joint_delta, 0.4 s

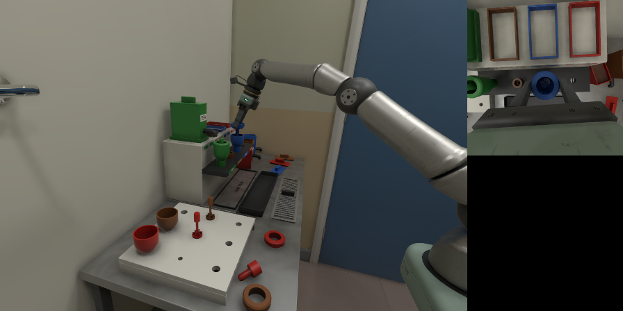R joints 31 51 -1 34 13 77 -34, 700 -341 276, 37 2 -93, 4 -100 0, 59. Torso joints 407. Base. Camera 438 548 437, 28 -91 -31, -95 -31 3

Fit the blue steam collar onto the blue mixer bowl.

R501481503589502431485490 B500500500
